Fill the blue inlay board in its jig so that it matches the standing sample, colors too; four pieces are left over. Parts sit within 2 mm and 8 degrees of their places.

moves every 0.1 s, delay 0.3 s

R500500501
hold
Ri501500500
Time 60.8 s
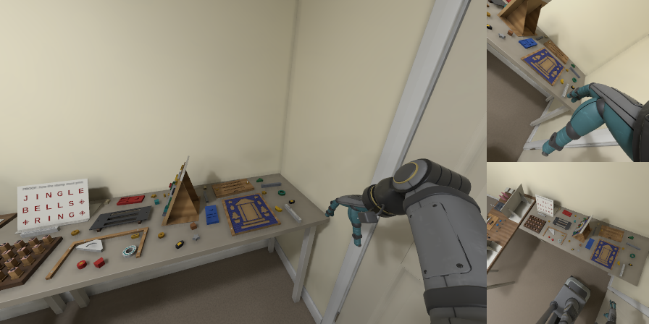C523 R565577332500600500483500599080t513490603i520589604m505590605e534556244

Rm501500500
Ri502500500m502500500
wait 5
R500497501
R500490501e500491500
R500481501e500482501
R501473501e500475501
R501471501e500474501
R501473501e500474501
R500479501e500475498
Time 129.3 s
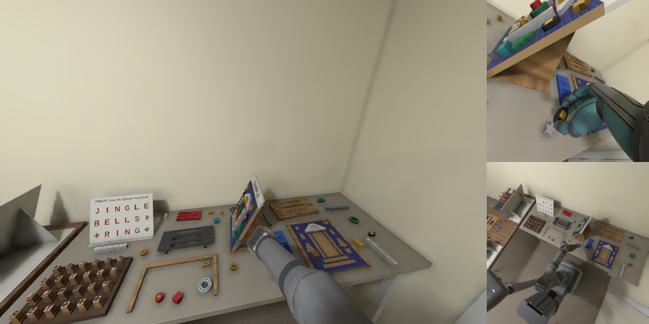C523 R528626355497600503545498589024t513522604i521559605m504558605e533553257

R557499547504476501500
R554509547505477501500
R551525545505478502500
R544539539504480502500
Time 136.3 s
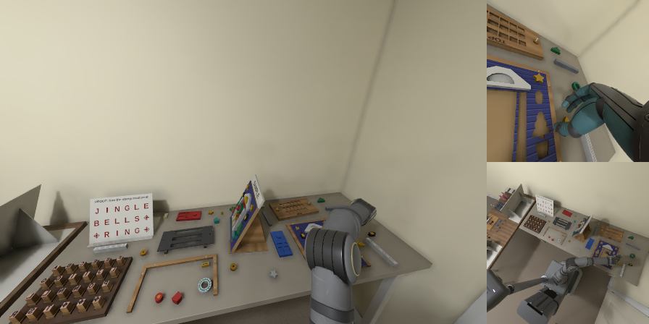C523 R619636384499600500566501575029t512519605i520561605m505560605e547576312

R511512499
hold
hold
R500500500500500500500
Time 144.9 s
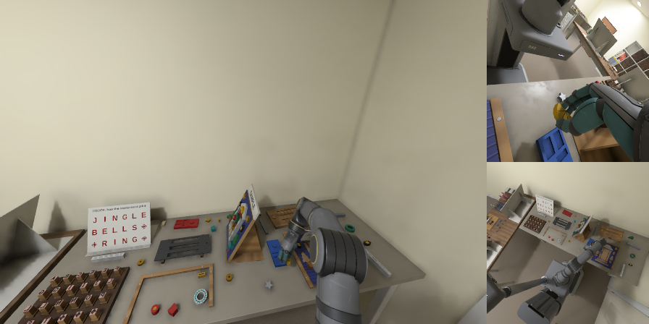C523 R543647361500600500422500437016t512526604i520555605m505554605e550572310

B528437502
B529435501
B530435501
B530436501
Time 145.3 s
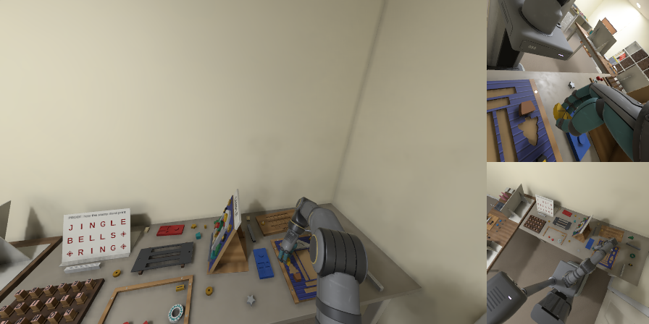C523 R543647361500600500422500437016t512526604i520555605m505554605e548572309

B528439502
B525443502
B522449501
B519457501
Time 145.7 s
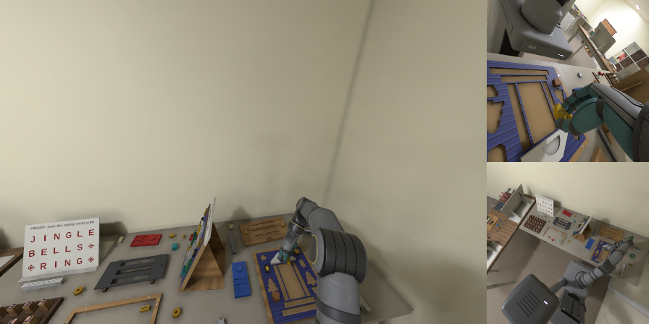C523 R543647361500600500422500437016t512526604i520555605m505554605e550572310

B516466501
B512475500
B507485500
hold
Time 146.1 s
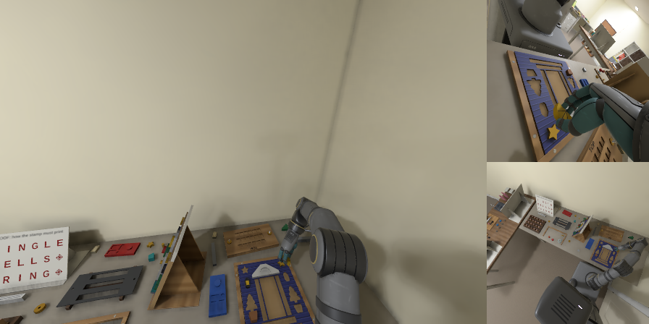C523 R543647361500600500422500437016t512526604i520555605m505554605e548572309

hold
hold
hold
hold
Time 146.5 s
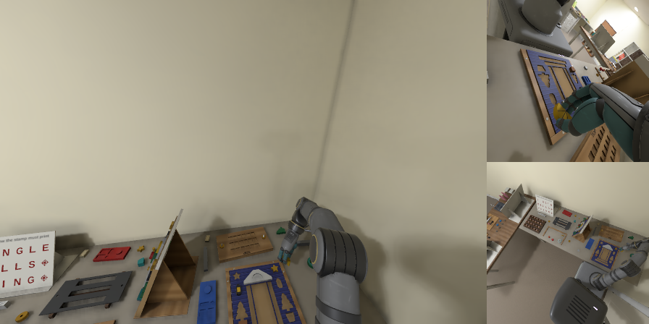C523 R543647361500600500422500437016t512526604i520555605m505554605e547572308

R496500499500496500500
R491500498500491500500
R483500496500482500500
R476499494499475500500
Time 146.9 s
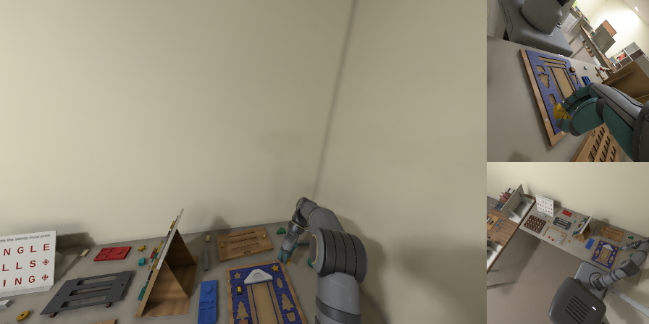C523 R543647361500600500422500437016t512526604i520555605m505554605e547572309

R469499492499467500500
R465500491499462500500
R462500491499460501500
R461500491499460501500
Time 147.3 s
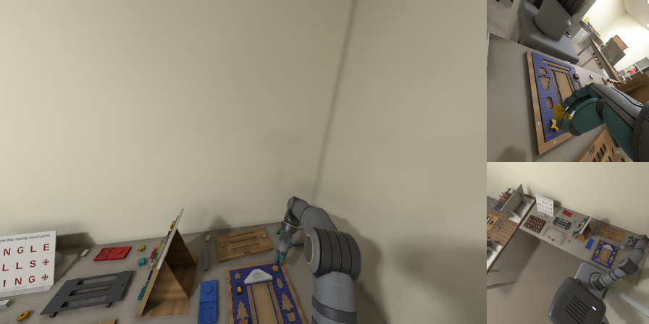C523 R536647359500600500442500419016t512526604i520555605m505554605e543572310

R464499491499463500500
R468500492499466500500
R475500494499474499500
R481501496499480500500
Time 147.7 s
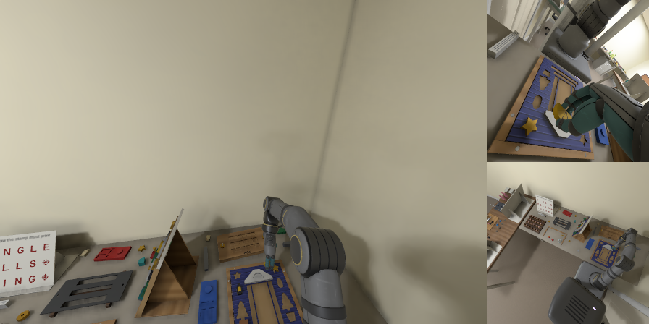C523 R522647356499600499486499401016t512526604i520555605m505554605e536573311

R489505497497488500500
R494510498495493499500
R497517500492497499500
R499521501491499498500
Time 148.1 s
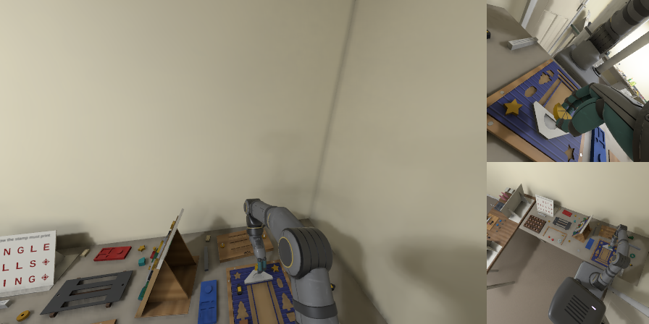C523 R515647354500600498512498401016t512526604i520555605m505554605e532573312

R500519501491500499500
R500514501494500499500
R500507501
hold
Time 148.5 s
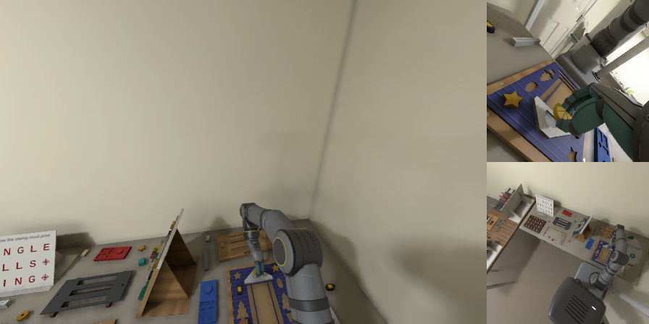C523 R514654354502599487516487402016t512526604i520555605m505554605e530580317

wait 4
R501499500
hold
hold
R502502500500497501500
R502504500500495502500
R502506500
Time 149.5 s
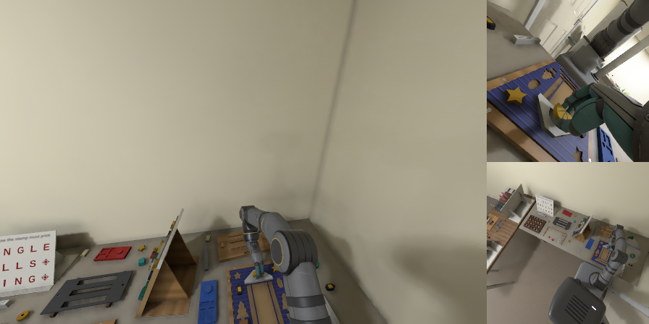C523 R514655354503599485516485403016t512526604i520555605m505554605e530582319

R501505500
R500504501
R500502502501500500500
R500501501505500501500
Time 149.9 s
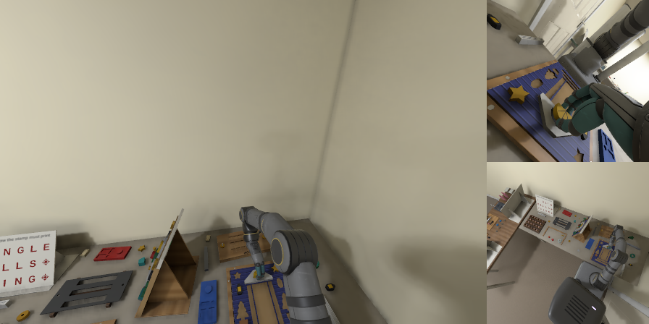C523 R515657354502599485521485403016t512526604i520555605m505554605e530583319

R501501500509500502500
R501501498511500502500
R501501497510500502500
hold
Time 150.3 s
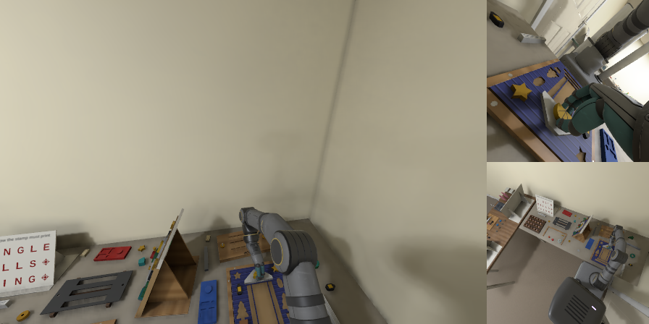C523 R515658354501599488521488403016t512526604i520555605m505554605e530581318

R501500499503500501500
hold
hold
hold
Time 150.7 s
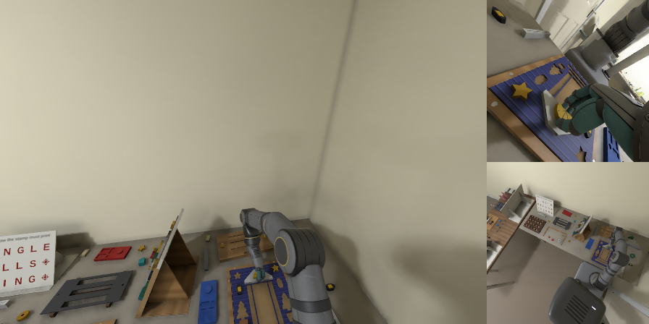C523 R515658354499600498521498402016t512526604i520555605m505554605e531576315

Rt501507498i499495499m500496499
Rt500501500i500499500m500499500
Rt500499500i500501500m500501500
Rt500499500i500502500m500502500
Rt500498500i500503500m500503500
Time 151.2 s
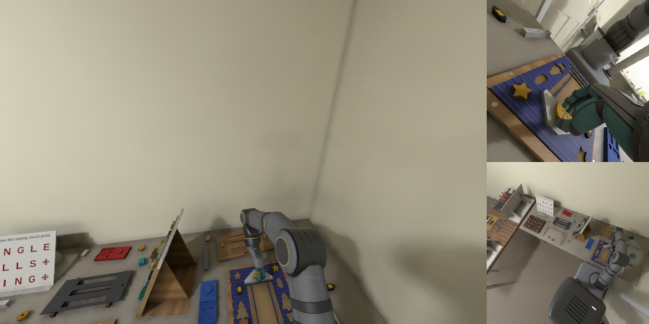C523 R515658354499600499521499402016t512526604i519555605m505554605e531576314

Rt500498500i500503500m500503500
hold
Rt501497500i500501500m500502500
Rt501497500
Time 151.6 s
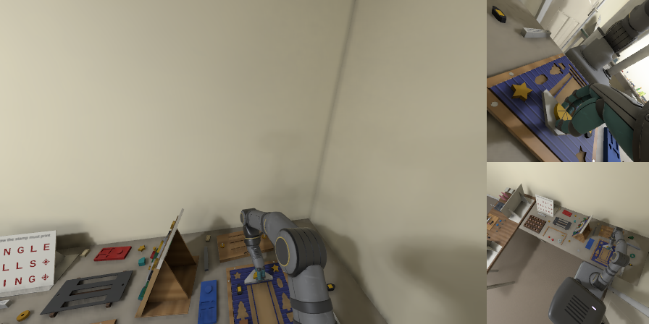C523 R515658354499600499521499402021t512523604i520558605m505557605e531576314

hold
hold
Rt500499500
R500492500
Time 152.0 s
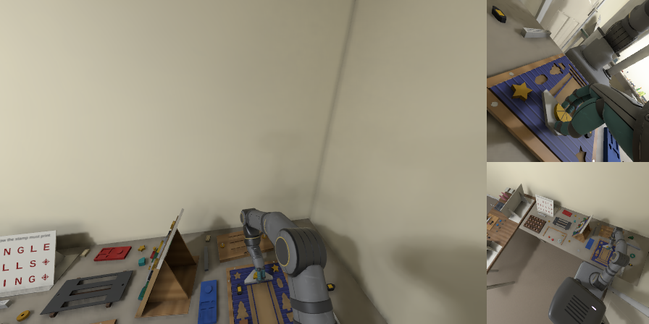C523 R515658354499600499521499402027t512520604i520559605m505559605e531576314

R500480500
R498468501500502500500t500501500i500501500m500499499
R493461503500506500500t501506499i500499500m500497499
R483459507500513500500t500501500m500498500
R473458511500521500500t500503500i500499500m500499500
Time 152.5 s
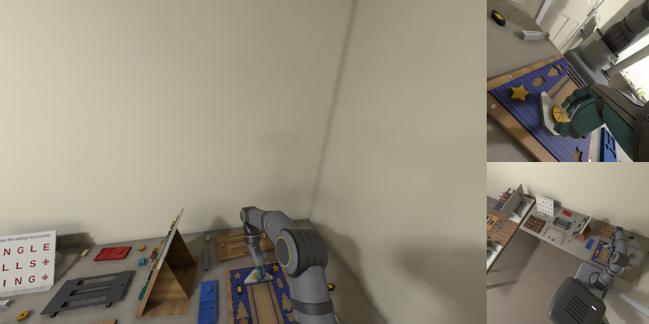C523 R514653354499600499520499402027t512520604i520559605m505559605e531574313

R463465515500530500500t501509498i500496499m500496499
R456479518500536500500t500499500i500501500m500499500
R450492520500540500500t500497501i500500501m500501501
R448499522500542500500
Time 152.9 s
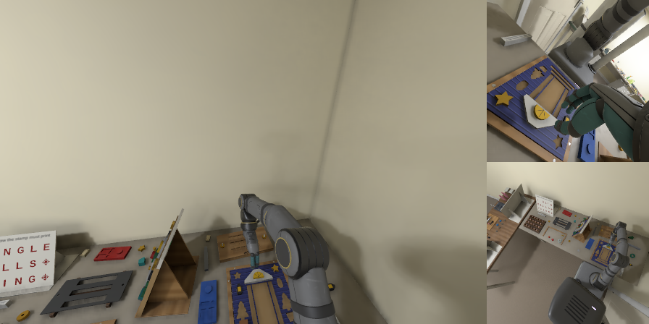C523 R506639357499600500499500400020t513524604i520558605m505557605e530574312

R447500522500542500500
R447500522500542500500
R447501522500542501500
R447501522500543501500
